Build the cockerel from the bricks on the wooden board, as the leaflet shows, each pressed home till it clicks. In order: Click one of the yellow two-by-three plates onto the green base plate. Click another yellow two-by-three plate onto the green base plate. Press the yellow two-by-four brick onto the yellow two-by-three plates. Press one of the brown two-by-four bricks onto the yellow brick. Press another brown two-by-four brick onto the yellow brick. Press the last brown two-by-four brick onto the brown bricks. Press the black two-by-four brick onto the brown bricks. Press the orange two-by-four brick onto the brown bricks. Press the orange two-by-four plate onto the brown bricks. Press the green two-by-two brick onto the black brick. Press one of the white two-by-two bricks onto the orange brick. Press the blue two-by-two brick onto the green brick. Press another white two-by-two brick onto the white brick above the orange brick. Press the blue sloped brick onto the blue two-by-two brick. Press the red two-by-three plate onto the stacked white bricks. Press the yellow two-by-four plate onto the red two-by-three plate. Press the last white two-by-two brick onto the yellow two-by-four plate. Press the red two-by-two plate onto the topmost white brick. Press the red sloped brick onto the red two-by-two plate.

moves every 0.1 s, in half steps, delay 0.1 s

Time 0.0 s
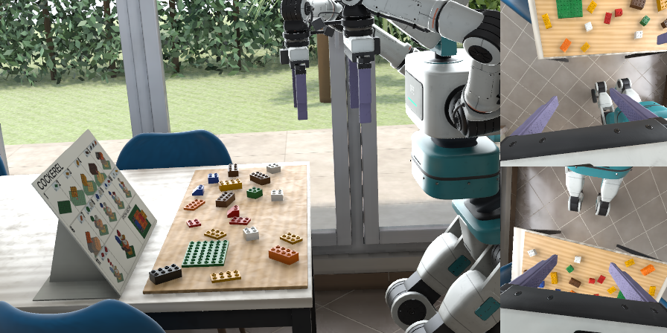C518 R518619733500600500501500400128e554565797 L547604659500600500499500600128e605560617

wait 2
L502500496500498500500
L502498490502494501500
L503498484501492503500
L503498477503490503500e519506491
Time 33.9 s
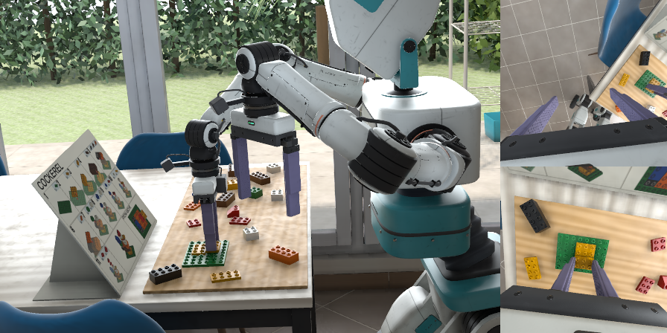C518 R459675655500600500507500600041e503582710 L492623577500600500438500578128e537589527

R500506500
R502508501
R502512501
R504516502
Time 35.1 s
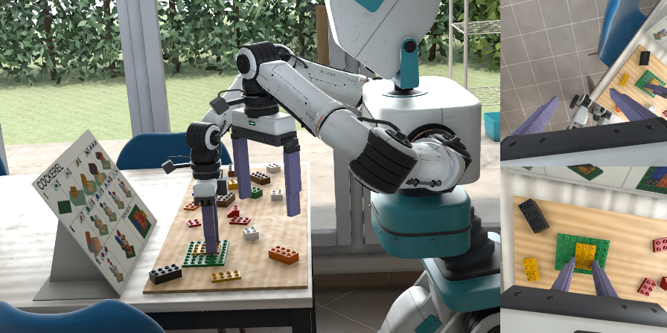C518 R459677655499600500507500600041e503583710 L492623577500600500438500578128e537589527

hold
R501500498
R501500498500500500500
hold
hold
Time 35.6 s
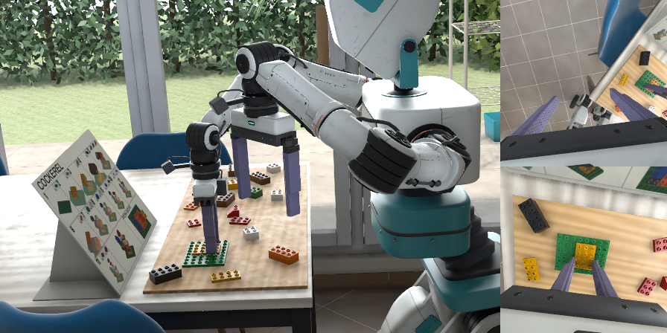C518 R459677655500600500507500600041e503583710 L492623577500600500438500578128e537589527

R500500500500500500513
hold
hold
hold
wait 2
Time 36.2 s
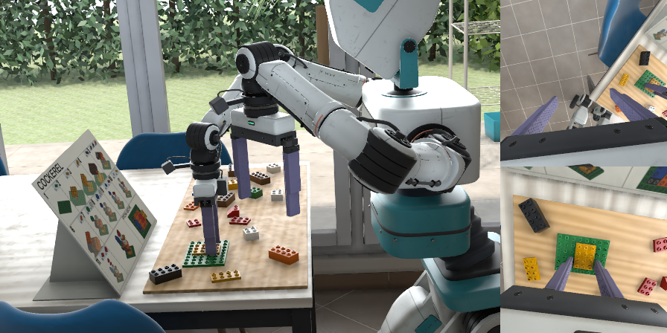C518 R459677655500600500507500600054e503583710 L492623577500600500438500578128e537589527

R499498502
R500478504
R502458516
R505458550500496500500
R507470586500492500500
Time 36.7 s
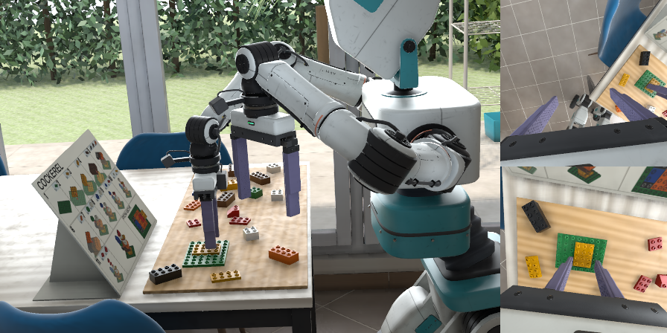C518 R459671658499600500507500600054e505579715 L492623577500600500438500578128e537589527

R509484611501492498500
R511492622501492498500e526500607
R511496622500492500500e531508609
R513498623501490498500e536522605
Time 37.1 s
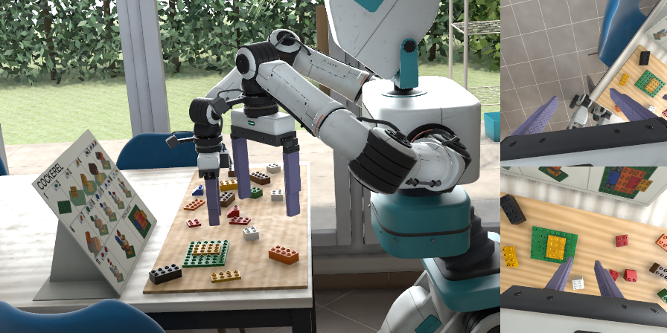C518 R460667679499600500501500600054e509577732 L492623577500600500438500578128e537589527

R512498625501490498500e541526596
R510498624501492498500e546530591
R510496624503492499500e549534584
R510498624503490499500e554528573
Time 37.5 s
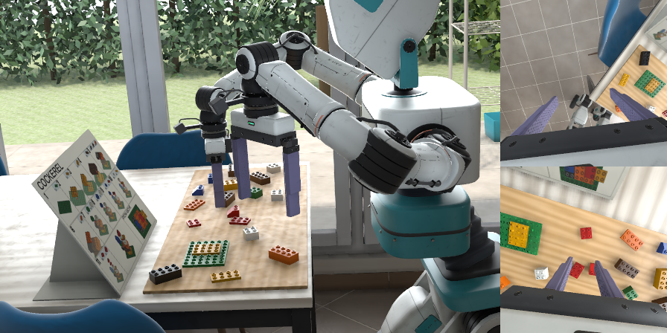C518 R463666710500600499493501600054e521584760 L492623577500600500438500578128e537589527

R510498624500490500500e555530565
R510496624500492500500e553538560
R512498625503492499500
R511500622503492499500
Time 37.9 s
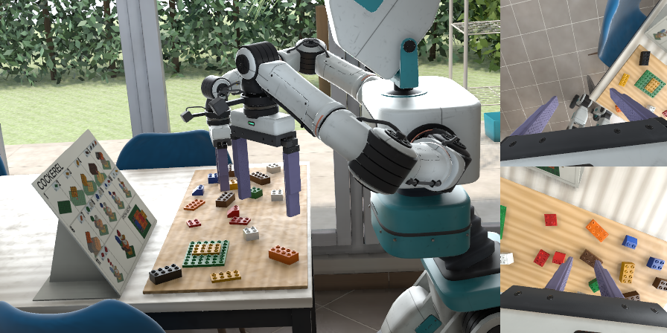C518 R465666738500600499486501599054e533592773 L492623577500600500438500578128e537589527

R509502615502492501500
R510508602500492500500
R507520575501494498500
R504528547
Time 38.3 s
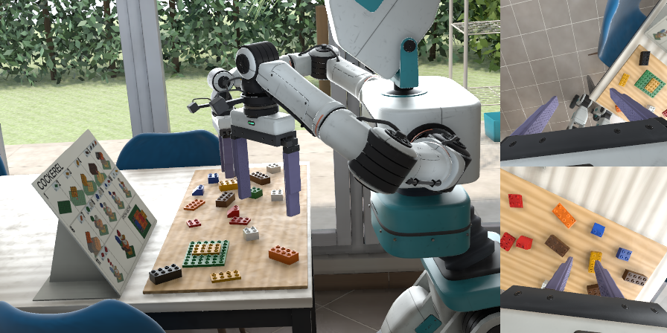C518 R466667760500600499480501598054e540596779 L492623577500600500438500578128e537589527

R501522522
R499512506502500501500
hold
hold
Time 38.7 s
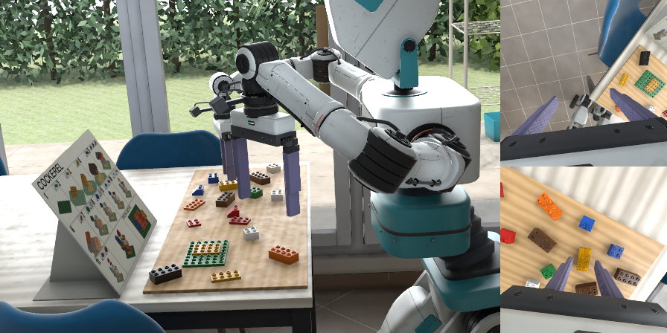C518 R467671767500600500479500598054e541598780 L492623577500600500438500578128e537589527

hold
R497524501500500500490
R497546501
R497538501
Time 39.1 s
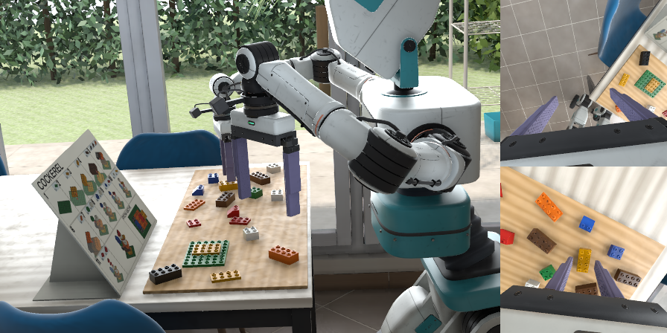C518 R467675767500600500479500598054e540599779 L492623577500600500438500578128e537589527

R498514499
R500502500
hold
hold
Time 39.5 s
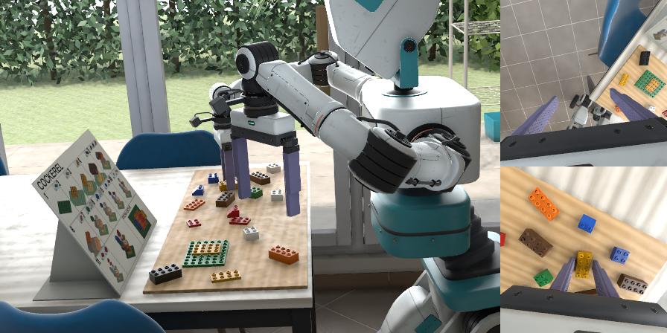C518 R466678767500600500479500598044e540600779 L492623577500600500438500578128e537589527

hold
R500500500500500500460
R500500500500500500460
R500500500500500500490
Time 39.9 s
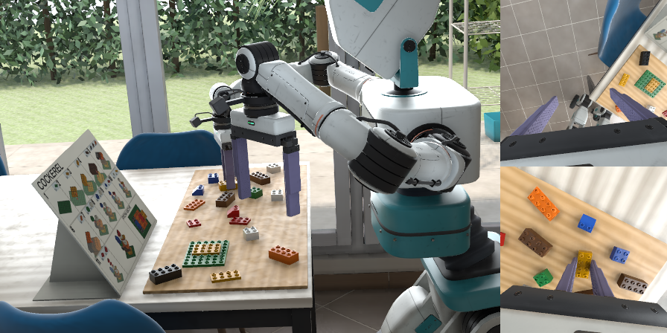C518 R466678767500600500479500598031e540600779 L492623577500600500438500578128e537589527

R500500500500500500490
R500490500500500500490
R499472497
R498460480
R495458450500502500500
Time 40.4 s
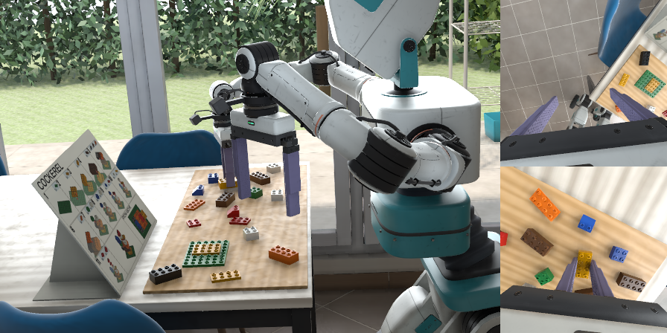C518 R466675767500600500479500598031e540599779 L492623577500600500438500578128e537589527

R490468417500506500500
R487482392501508498500
R484494380500508500500
R484498376500508500500
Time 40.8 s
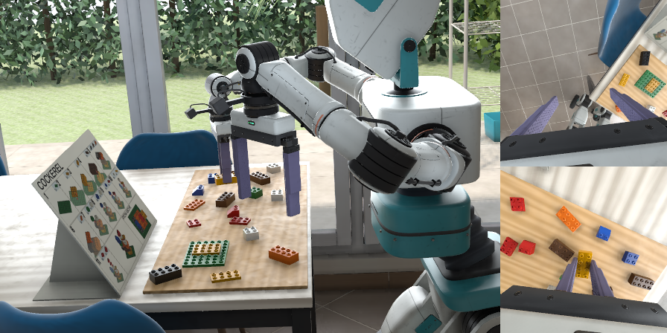C518 R464668746500600501484499599031e532595774 L492623577500600500438500578128e537589527

R486498376498508499500
R486496376497510501500e445478446
R486496376497510501500e445478440
R486496376500508500500e445482431
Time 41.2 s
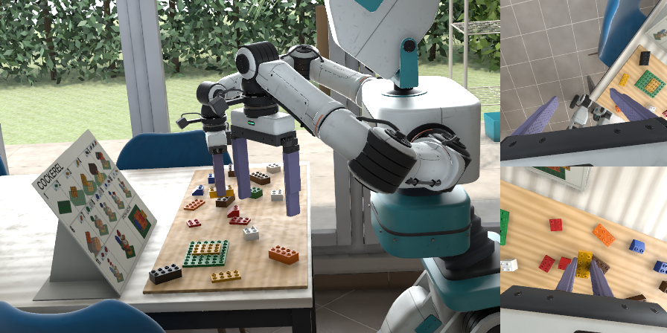C518 R461668719500600501491499600031e519590761 L492623577500600500438500578128e537589527

R486500376500508500500e445488424
R486498376497508501500e450490420
R485498378497508501500
R485498378499508502500
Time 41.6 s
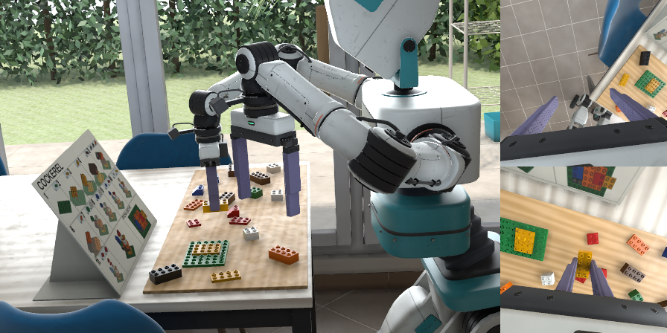C518 R458667691500600500497500600031e508588742 L492623577500600500438500578128e537589527

R484498380499508502500
R486500385499508502500
R488506397499508502500
R491514415499506502500
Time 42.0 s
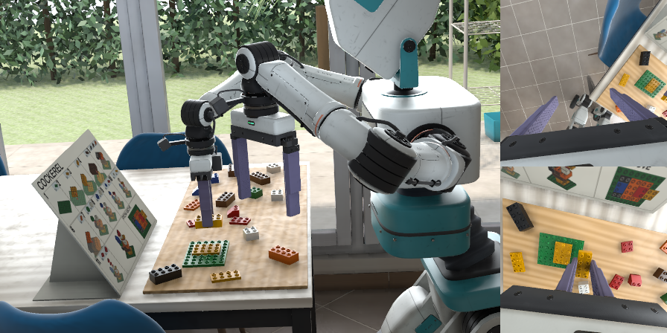C518 R456667665500600501504499600031e501590720 L492623577500600500438500578128e537589527

R493518440497504501500
R495522467
R497520488
R499512497500500500500
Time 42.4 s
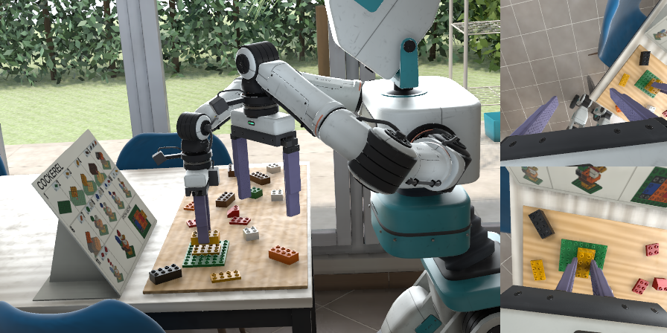C518 R455671654500600500506500600031e500592713 L492623577500600500438500578128e537589527

R500504500
hold
hold
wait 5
R500504500
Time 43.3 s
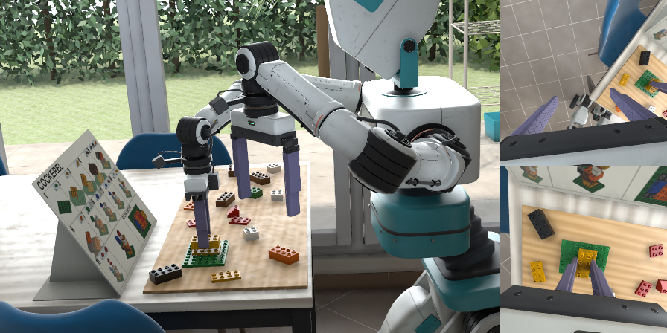C518 R455673653500600500506500600031e499593712 L492623577500600500438500578128e537589527

R500506500500502500500
R500506500
R500506500
R500506500
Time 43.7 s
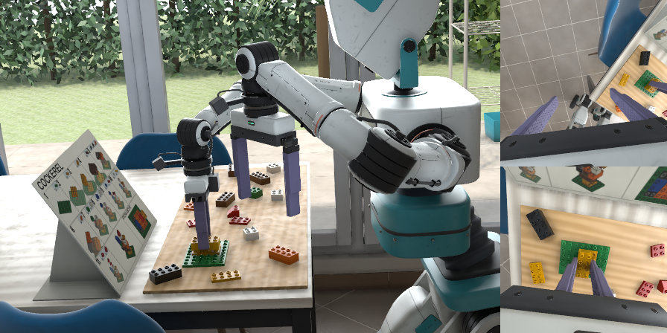C518 R455674653500600500507500600031e499594712 L492623577500600500438500578128e537589527

R500506500
R502508501
R502512501
R504518502
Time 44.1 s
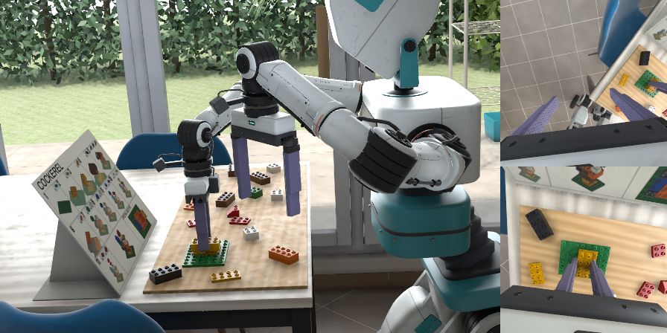C518 R455674653500600500507500600031e499594712 L492623577500600500438500578128e537589527

R504524502
R504528502
R506530502502498496500
R506528502
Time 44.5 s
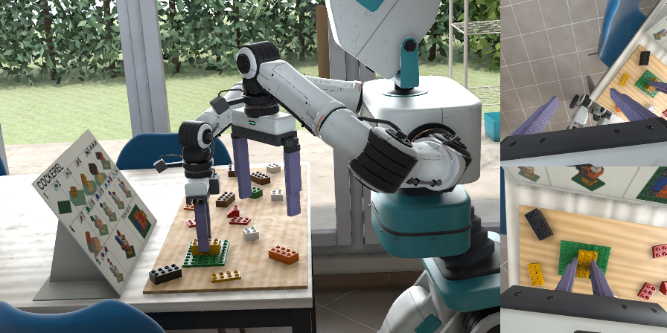C518 R455675653500600500507500600031e499595712 L492623577500600500438500578128e537589527

R506526502
R504514502501500498500
R502504501
R500500500
hold
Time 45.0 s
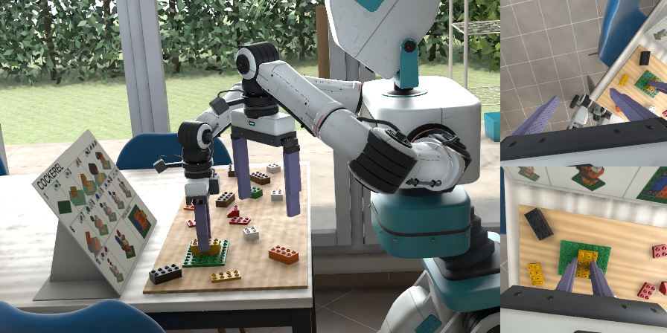C518 R455675653500600500507500600031e499594713 L492623577500600500438500578128e537589527

hold
hold
R500502500500500500540
R500502500500500500540
R500500500500500500540
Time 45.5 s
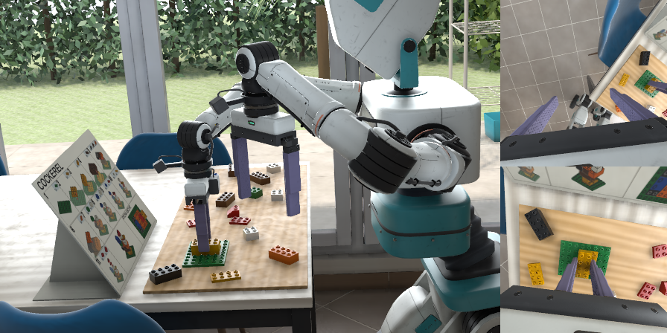C518 R455675653500600500507500600031e499595712 L492623577500600500438500578128e537589527

R500500500500500500540
hold
R500500500
hold
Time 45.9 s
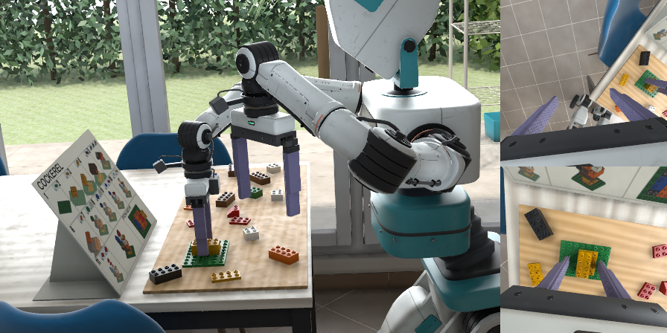C518 R455675653500600500507500600071e499594712 L492623577500600500438500578128e537589527

hold
hold
hold
R500488500
R500464500
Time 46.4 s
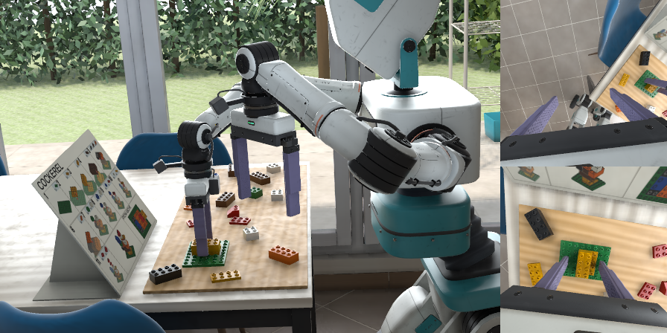C518 R455675653500600500507500600076e499594712 L492623577500600500438500578128e537589527

R502452520
R506456557
R511470592500498500500e520470580
R513484612e526478596
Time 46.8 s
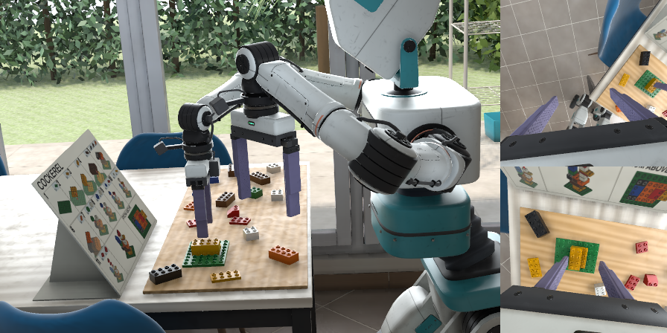C518 R455666662499600500507500600076e501590718 L492623577500600500438500578128e537589527

R514494619501498498500e530490598
R513500621501496498500e534498593
R513502621
R513500621
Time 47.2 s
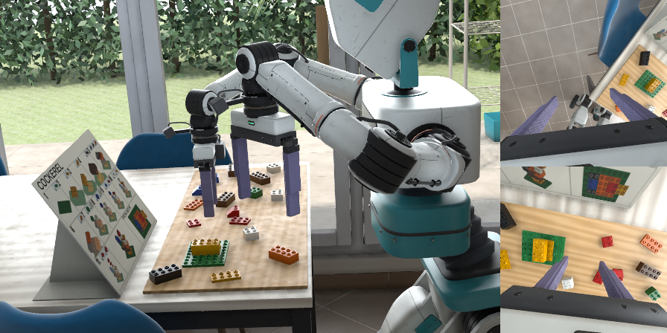C518 R458664688499600500505501600076e508586741 L492623577500600500438500578128e537589527

R513502621501498498500
R513502621
R514500619503498499500
R513500621503498499500e554510558
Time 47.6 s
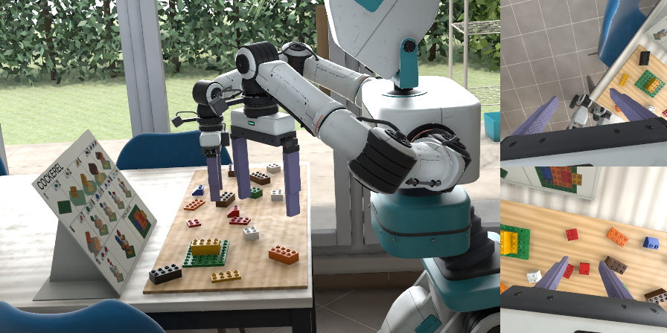C518 R461664719499600500503500600076e521590763 L492623577500600500438500578128e537589527

R513502621501498498500e552510551
R511502620500498500500
R511502620
R513500621503498499500
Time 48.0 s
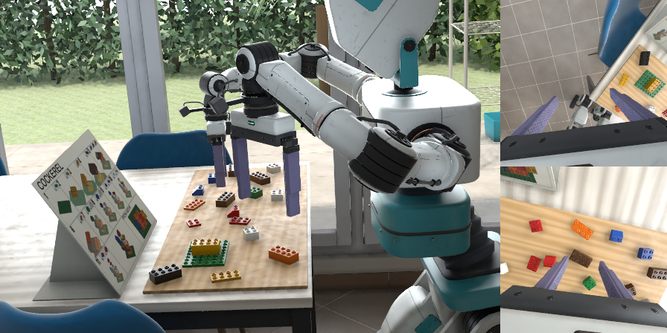C518 R463665746500600499502501600076e533594774 L492623577500600500438500578128e537589527

R513500621503498499500
R511500620502498501500
R511500620
R512502618500498500500e518506510
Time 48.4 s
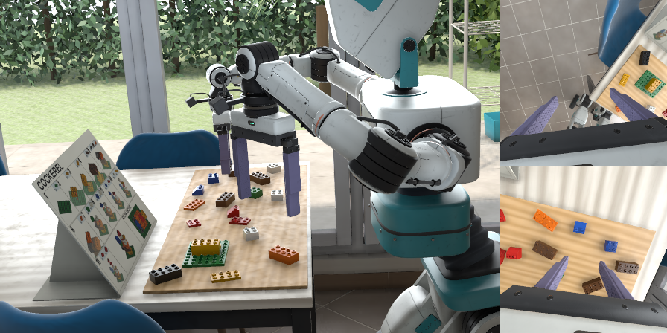C518 R465665769500600500500500600076e539597779 L492623577500600500438500578128e537589527

R513506617
R512508610502498501500
R510516587503498499500
R505526559
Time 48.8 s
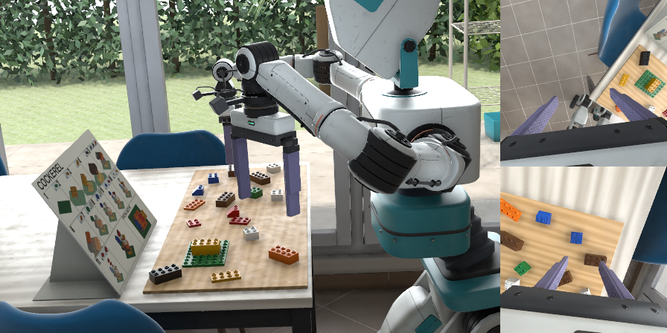C518 R468667796500600499498501600076e541600780 L492623577500600500438500578128e537589527

R500526530
R500516511
R499508502
hold
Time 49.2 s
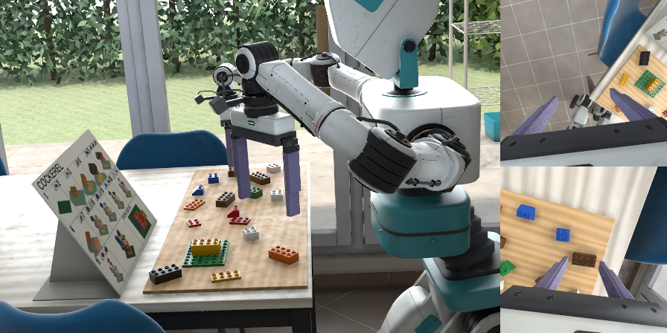C518 R468671800500600500498500600076e540601780 L492623577500600500438500578128e537589527

hold
hold
R499524502
R499546502
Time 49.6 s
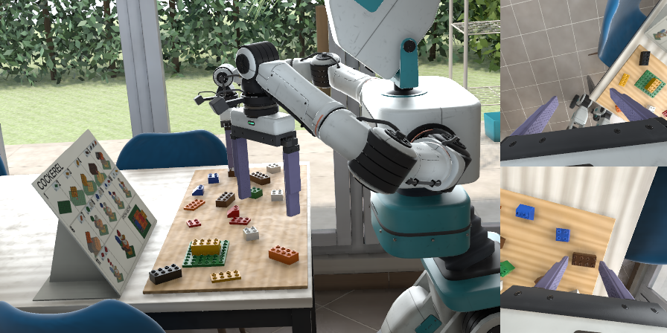C518 R468673800500600500498500600076e540602780 L492623577500600500438500578128e537589527

R499538502
R500514500
R500502500
hold
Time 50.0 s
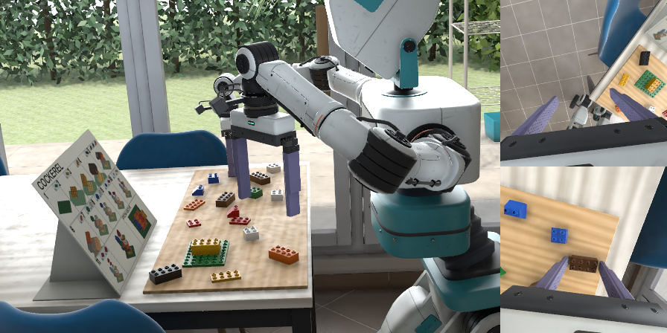C518 R468678801500600500498500600076e540604780 L492623577500600500438500578128e537589527

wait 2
R500500500500500500460
R500500500500500500460
R500500500500500500460
hold
R500500500500500500460
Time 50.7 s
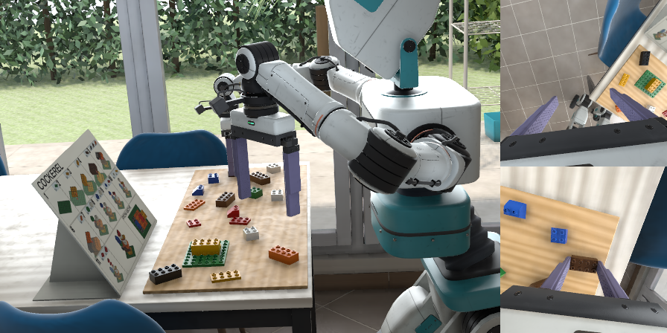C518 R468678801500600500498500600063e540604780 L492623577500600500438500578128e537589527

R500500500500500500490
R500488500500500500490
R500470500500500500490
R497458481
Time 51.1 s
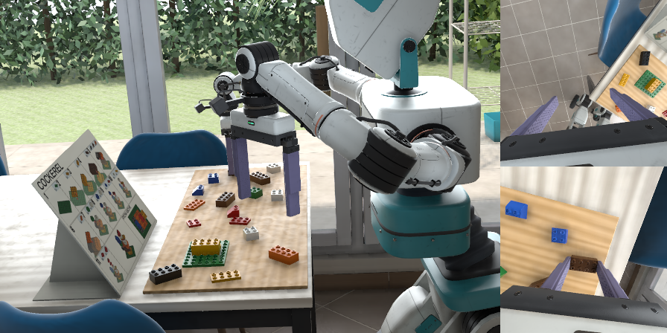C518 R468676801500600500498500600063e540603780 L492623577500600500438500578128e537589527

R495458452
R489466419e505478498
R486480390500502500500
R483490373
